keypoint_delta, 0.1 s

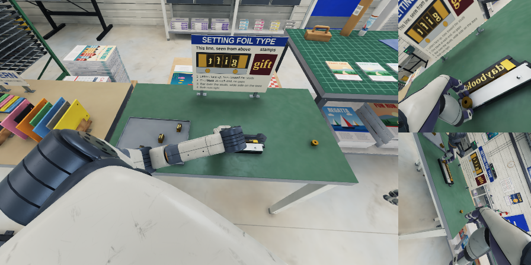R 524 440 57, 34 91 25, -41 -10 91, 96, tips 15 -12 123, 21 106 124, 4 106 125, -13 107 122, -28 104 102. L 115 599 376, 0 100 0, 3 0 -100, 29, tips 15 -25 124, 23 -69 125, 6 -69 126, -10 -40 66, -21 -40 59. Base. Head 37 54. Camera 649, 0 81 59, 100 0 0

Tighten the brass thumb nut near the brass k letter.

R500500500t500500500i500500500 L501500500498500504499500495t500497500i500503500m500504499r500500499l500500500 B500500500 E501499
